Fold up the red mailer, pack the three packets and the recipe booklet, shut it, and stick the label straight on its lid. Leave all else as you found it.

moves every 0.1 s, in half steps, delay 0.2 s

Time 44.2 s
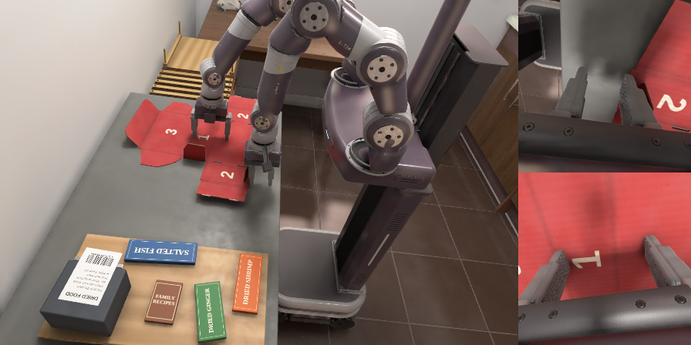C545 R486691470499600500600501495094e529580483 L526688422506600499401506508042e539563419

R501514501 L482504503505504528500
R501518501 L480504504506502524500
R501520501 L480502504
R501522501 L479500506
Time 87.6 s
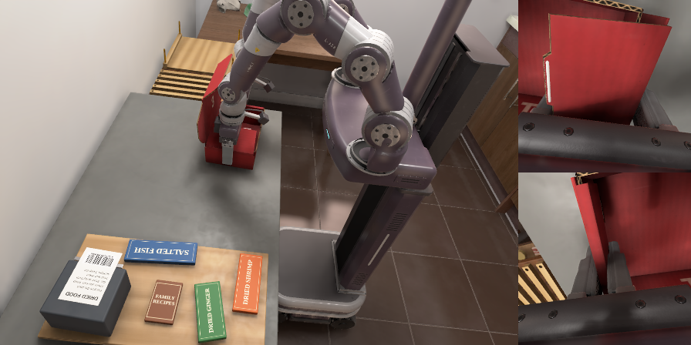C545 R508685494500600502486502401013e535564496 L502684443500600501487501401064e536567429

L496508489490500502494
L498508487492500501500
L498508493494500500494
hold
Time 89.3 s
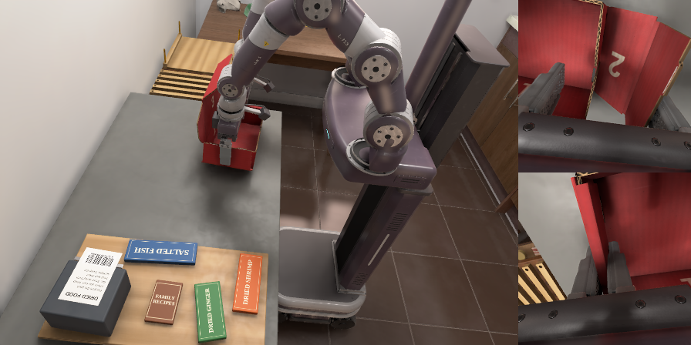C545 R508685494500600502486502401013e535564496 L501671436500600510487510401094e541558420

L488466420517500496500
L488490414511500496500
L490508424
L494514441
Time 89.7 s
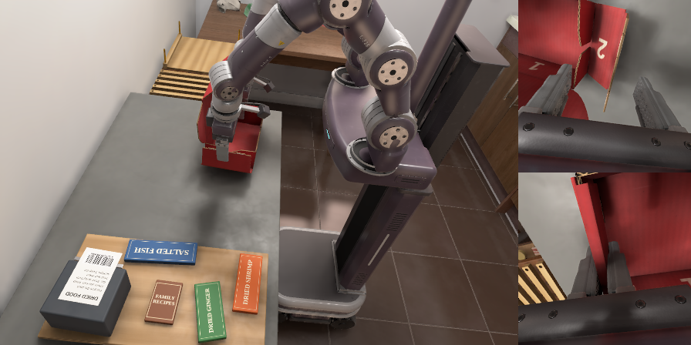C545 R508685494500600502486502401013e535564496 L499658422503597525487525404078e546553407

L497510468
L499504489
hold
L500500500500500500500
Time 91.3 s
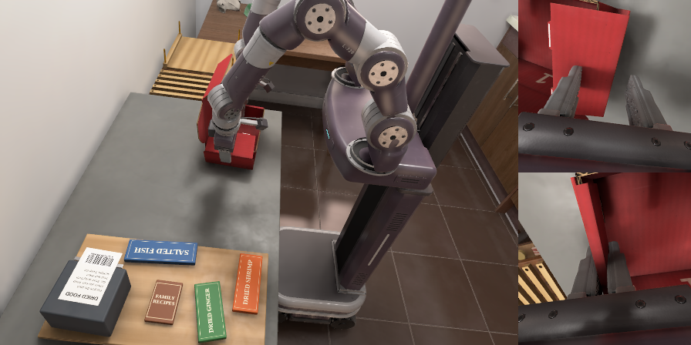C545 R508686494500600502486502401013e535564496 L501672436504593536488536408053e538561410

L505514531
hold
L501500501
hold
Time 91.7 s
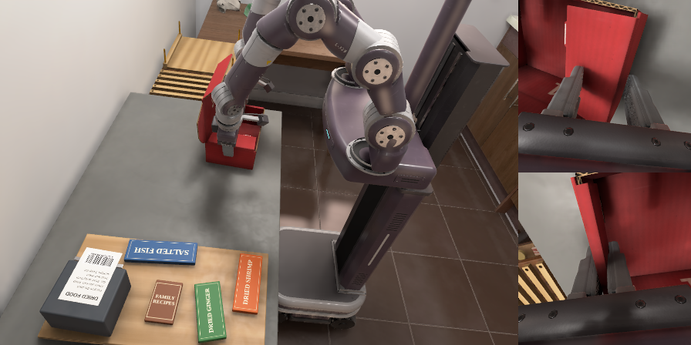C545 R508686494500600502486502401013e535564496 L502675444505593537488537408052e536563417

hold
L501510499486500501500
L501518499470500503496
L500522497463500505500
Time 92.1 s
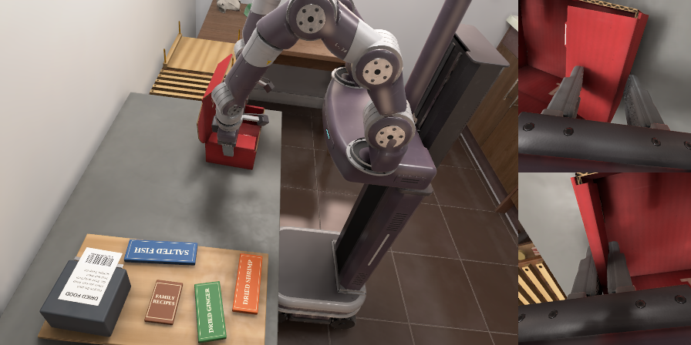C545 R508686494500600502486502401013e535564496 L502675444505593536488536407052e536563417

L498522496466500505494
L498522496472502505500
L498520493475500504494
L499520492479500503500
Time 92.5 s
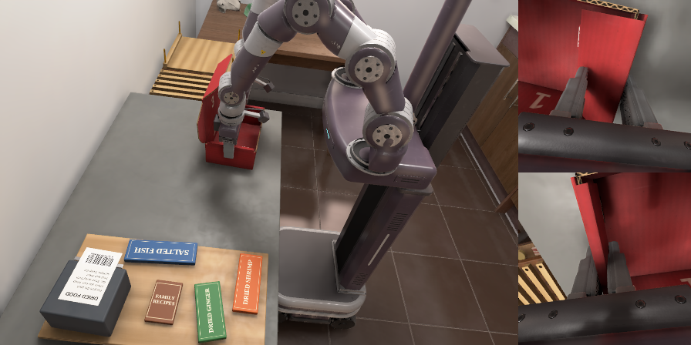C545 R508686494500600502486502401013e535564496 L502680444502599512487512402042e536564424

L498516493485500502494
L499514492487500502493
L498514490487500502494
L496516486489500501500
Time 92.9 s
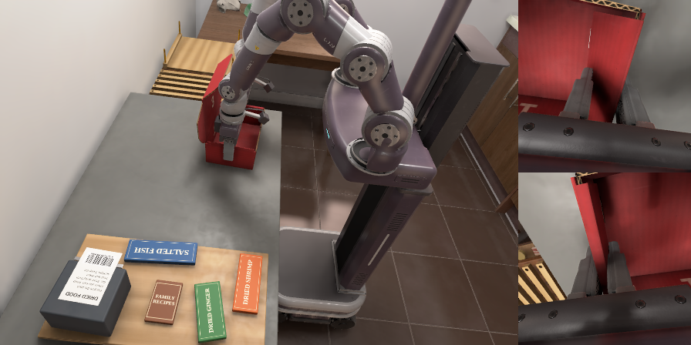C545 R508686494500600502486502401013e535564496 L502683443500600499487498401031e536566429

L496518483489500501500
L498518485490500502494
L496516486492500501494
hold
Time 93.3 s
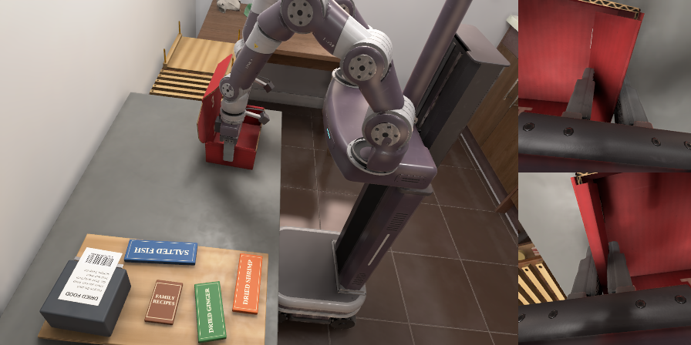C545 R508686494500600501486501401013e535564496 L502684442498600494487493401027e535567431

L496514489493500499494
L496514489494500500494
L498512490
L498510490493500499494
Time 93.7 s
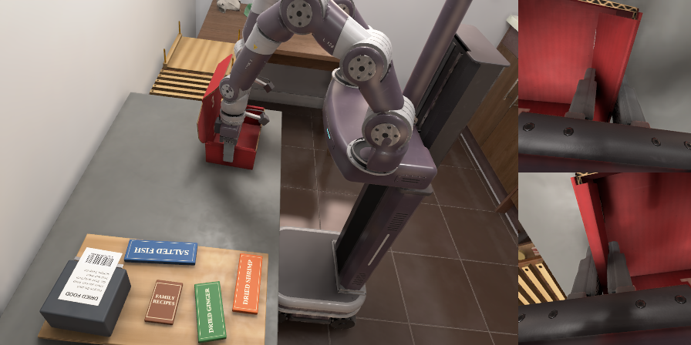C545 R508686494500600502486502401013e535564496 L502684441499600494487493401023e535567431

L498510490492500501494
hold
hold
L498508493494500500494
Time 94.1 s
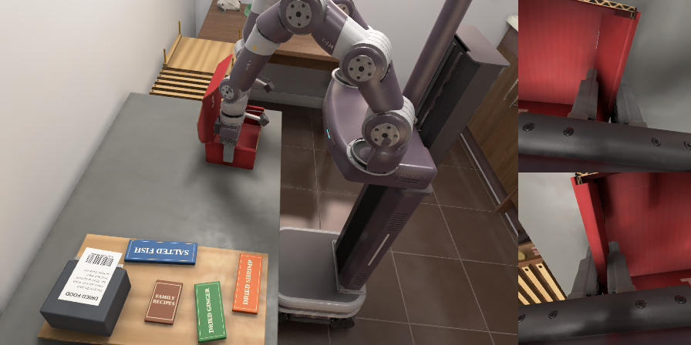C545 R508686494500600502486502401013e535564496 L502685441499600493487493401020e535568431

L498508496496500499492
L500508500505500497500
L500508503514500496500
L501508499497500500494
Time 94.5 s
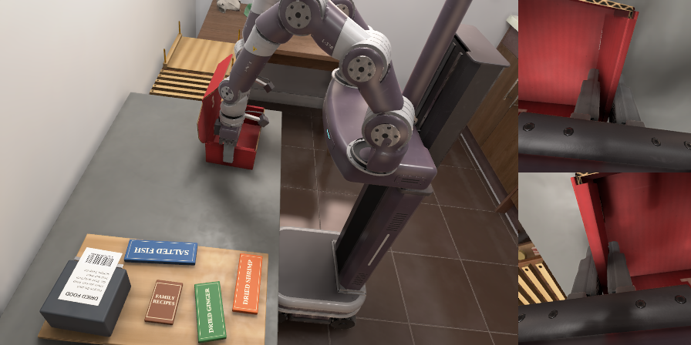C545 R508686494500600502486502401013e535564496 L502685441499600495487495401016e535568430

L499508492473500503500
L498506493473500503495
hold
L499506499490500502494
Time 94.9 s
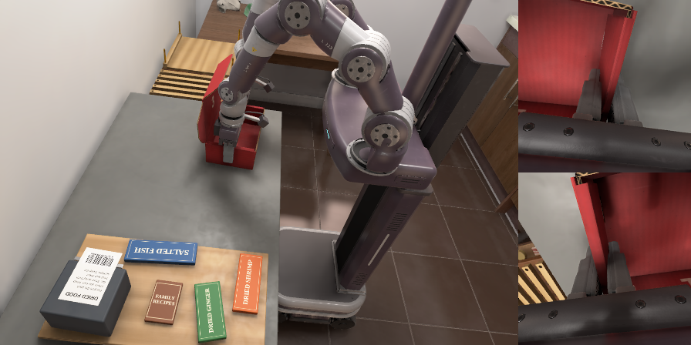C545 R508686494500600502486502401013e535564496 L501685440499600493487493401014e535568430

hold
hold
hold
hold
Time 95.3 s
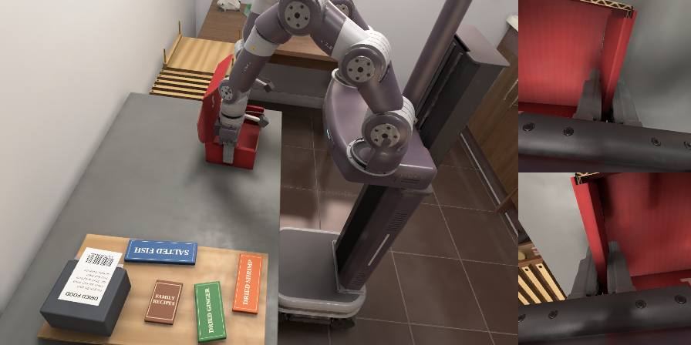C545 R508686494500600502486502401013e535564496 L501685440499600492487492401014e535568431

L496506499492502515509
L490506499495502527500
L490506499498504536509
Re493510496 L492504501502504534500e534504501
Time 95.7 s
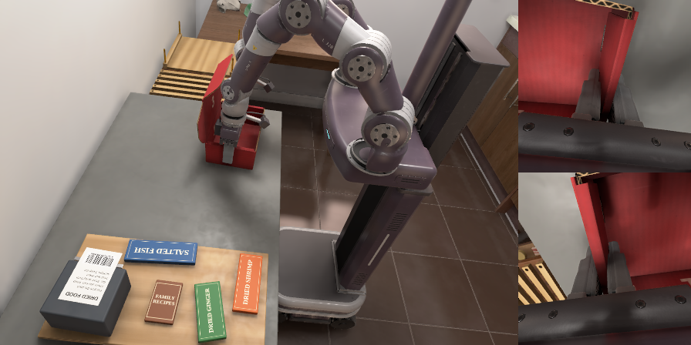C545 R508686494500600502486502401013e535564496 L501686440492599491487490401016e535568431

L493504502502504531509
L492506501502504531500
L493506502503504532500
L494508500503502532500
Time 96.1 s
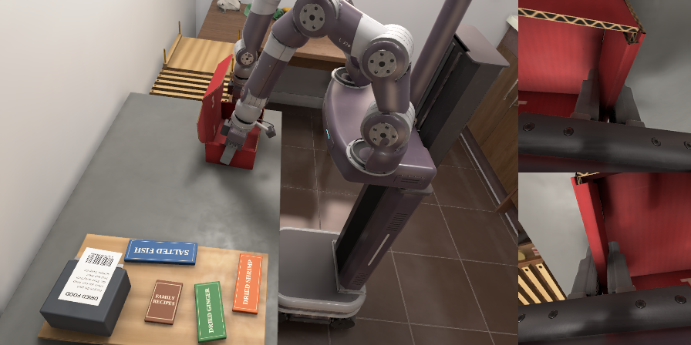C545 R508686494500600502486502401013e535564496 L499686440469595495487490401017e543568431

L497512500501502523500
L501516499e521528494
L501518499497500503500e499516504
L501520499e493514507
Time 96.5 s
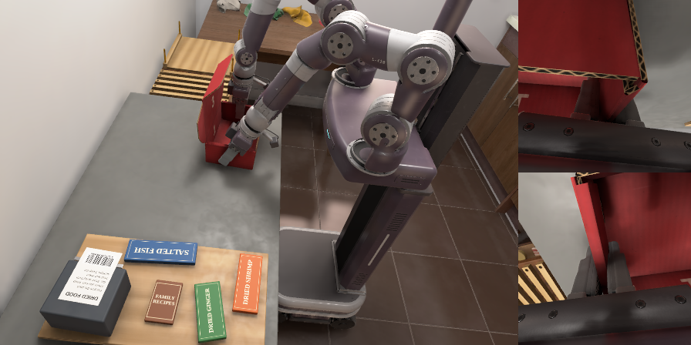C545 R508686494500600502486502401013e535564496 L497687440452587499487492401017e558578424

L501522499
L501526499
L501528499
L500528500e502528504
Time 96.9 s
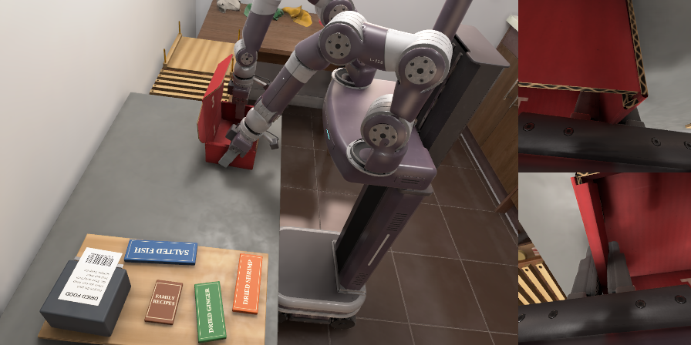C545 R508686494500600502486502401013e535564496 L498688440452588499487492401017e557578425

L500526500e503526503
Le504528501
L500518500
L500510500
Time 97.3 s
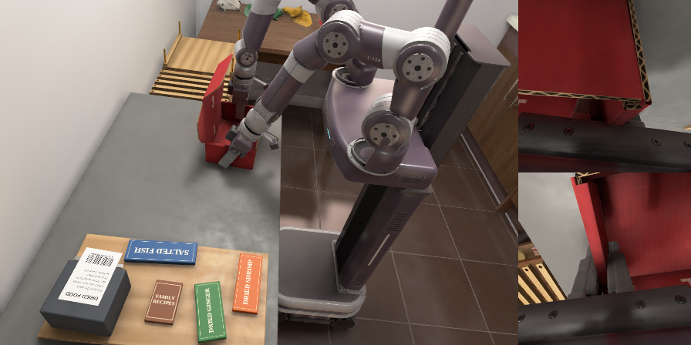C545 R508686494500600502486502401013e535564496 L498689440453588499488492401017e556578425

Re495508493 L500508500e504510501
Le503512503
hold
hold
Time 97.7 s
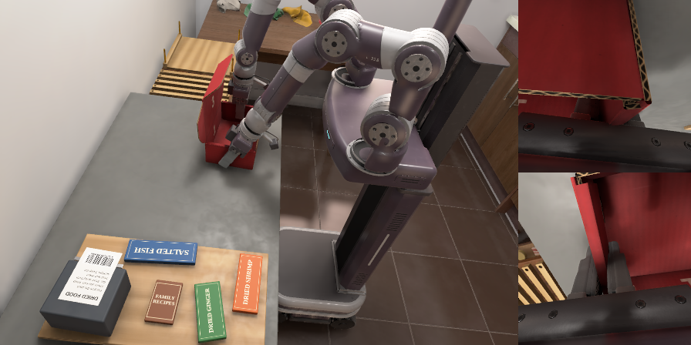C545 R508686494500600502486502401013e535564496 L498689440453588499488492401017e556578426

L499502501498502506510
L499492501497502503500
L504476501493500493500
L511460496488498481500
L515456495488496474500
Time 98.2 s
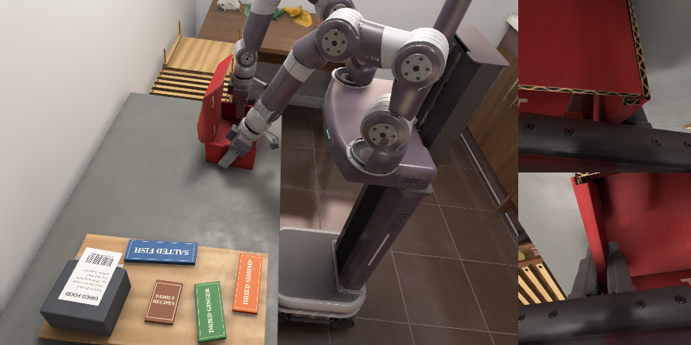C545 R508686494500600502486502401013e535564496 L498688440453588499487491401027e556577426

L515458495491496471500
L517456493492496469500
L518454492495494469500
R503506500 L521454494498494466500
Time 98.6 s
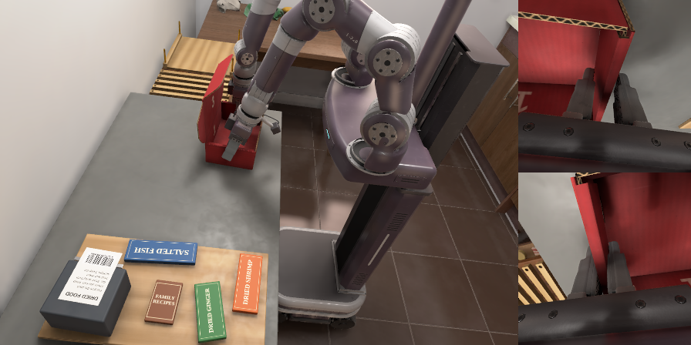C545 R508686494500600502486502401013e535564496 L501680440469595491487486402027e545562431

R501500499 L523454499502496464500
R503498484503498497500 L524456479504498471500
R506498460503496497500 L527460439
R511498443503494500500 L548468422
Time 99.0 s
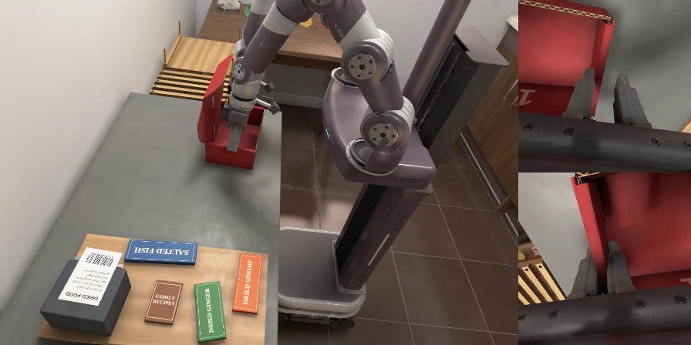C545 R508686494500600502486502401013e535564496 L504670439492599489487488402027e544555429

R513498437503492500500 L577476432501500499500
R513498440501492499500 L596482446504500496500
R511500443501494499500 L602484451508498488500
R507500450501494499500 L590486459510498482500e547480465
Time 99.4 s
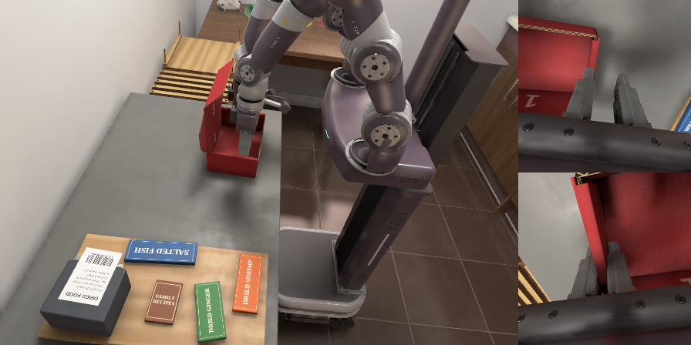C545 R509685483500600502489502401013e537563488 L514663425498600490487490401027e552547420

R506500460501494499500e503506481 L570488469510498480500e535494470
R504502477501494499500e499504483 L544492483509500484500
R502504491501496499515 L521496494505500491500
hold
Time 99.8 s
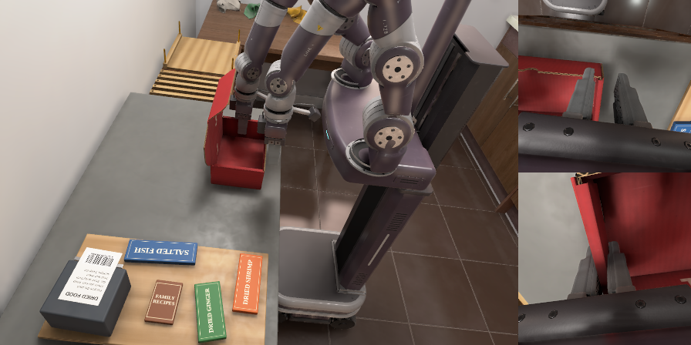C545 R511685472500600502493502400013e539564481 L533660417508600497487498401027e563543412

hold
R503470503
R504424501
R521402500
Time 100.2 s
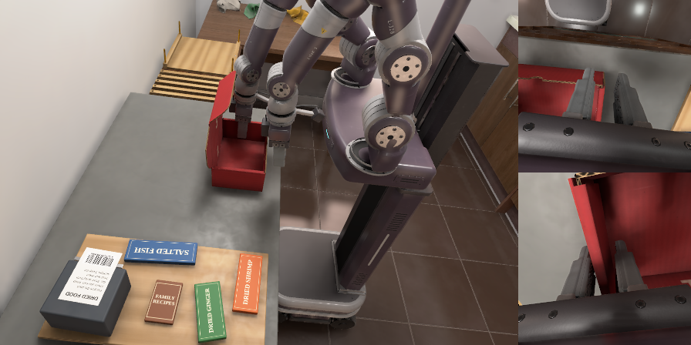C545 R511686471501600503495503400028e538565480 L535660416512599500487501401027e563543411

R548406500
R554434508
R541468523
R529490534
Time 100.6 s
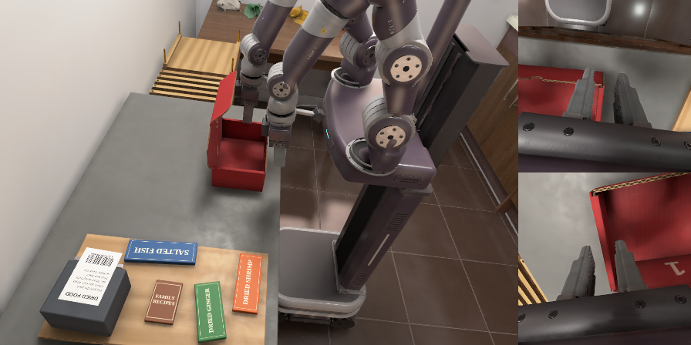C545 R516668471500600503495503400028e551552484 L535660416512599500487501401027e563543411

R525494538
R526494537
R528494535
R528494535499482499500
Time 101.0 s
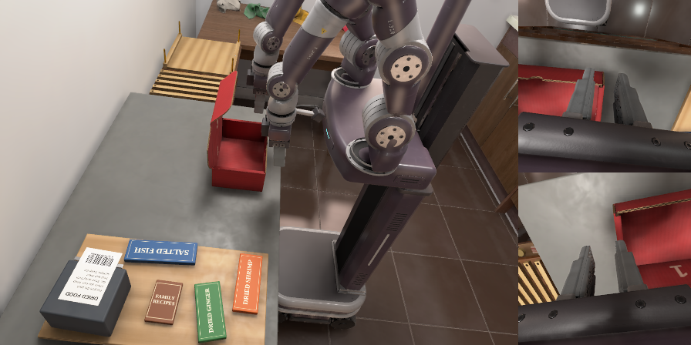C545 R523664477501600503495503400028e557547488 L535660416512599500487501401027e563543411

R528494535497454497500
R528494535496432496500e520492523
R528494535494420492500
R528492535494414492500e514496523
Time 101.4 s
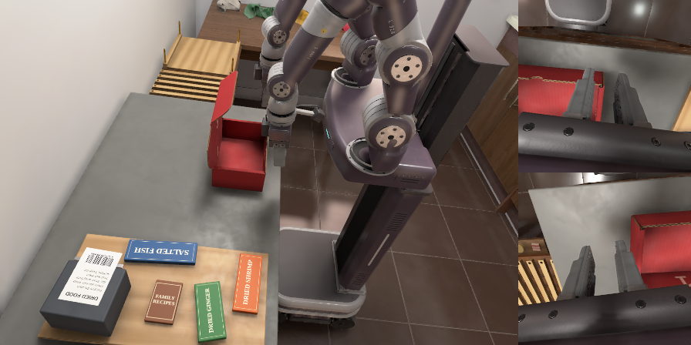C545 R528662485501600501511501401028e561544493 L535660416512599500487501401027e563543411

R528492535493412493500e513494522
R528494535493412493500
R528494535494414495500e509496516
R526494531494414495500
